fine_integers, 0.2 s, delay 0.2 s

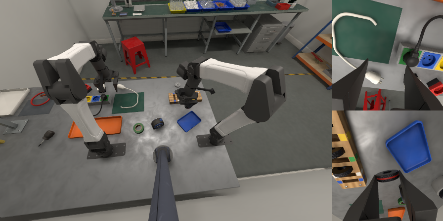R 259 -176 92, -11 23 -97, -98 -16 7, 44. L 398 293 101, 1 2 -100, 0 100 2, 75. Camera -93 -7 630, 51 -5 -86, -10 -99 0
25909,-17634,9190,-22943,19593,3538,4412,39767,29330,10051,39,31341,355,7500

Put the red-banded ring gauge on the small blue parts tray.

21901,-19023,7280,-21936,17451,6353,3410,39766,29324,10050,41,31341,355,7500
